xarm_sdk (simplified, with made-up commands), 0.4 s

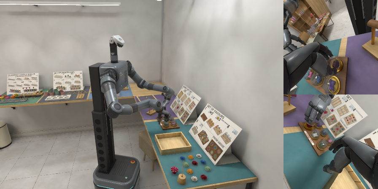R 497 -84 110, -1 -2 -100, 64 76 -2, 59, tips 16 9 124, 27 84 125, 6 84 125, -13 40 67. L 461 149 77, 0 0 -100, 46 89 0, 42, tips 17 -18 123, 26 -76 124, 6 -77 124, -14 -43 56. Base. Camera 652 -1449 871, -23 91 -35, 97 24 -1
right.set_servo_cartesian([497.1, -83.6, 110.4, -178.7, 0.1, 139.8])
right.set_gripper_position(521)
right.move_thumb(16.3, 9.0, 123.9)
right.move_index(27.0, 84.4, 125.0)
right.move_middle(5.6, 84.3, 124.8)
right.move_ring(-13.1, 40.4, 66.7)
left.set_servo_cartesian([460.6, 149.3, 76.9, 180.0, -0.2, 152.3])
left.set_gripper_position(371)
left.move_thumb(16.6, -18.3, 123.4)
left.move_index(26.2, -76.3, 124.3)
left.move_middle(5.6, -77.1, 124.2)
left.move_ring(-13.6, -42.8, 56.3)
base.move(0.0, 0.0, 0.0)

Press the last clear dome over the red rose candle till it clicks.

right.set_servo_cartesian([496.8, -83.2, 110.5, -178.7, 0.1, 139.8])
right.set_gripper_position(522)
right.move_thumb(16.4, 9.1, 124.0)
right.move_index(26.8, 84.3, 125.0)
right.move_middle(5.6, 84.8, 124.8)
right.move_ring(-13.3, 40.4, 66.1)
left.set_servo_cartesian([461.4, 140.7, 75.8, 180.0, -0.2, 150.8])
left.set_gripper_position(243)
left.move_thumb(18.7, -40.9, 118.4)
left.move_index(25.2, -64.9, 122.2)
left.move_middle(5.6, -66.8, 121.9)
left.move_ring(-13.4, -42.4, 56.3)
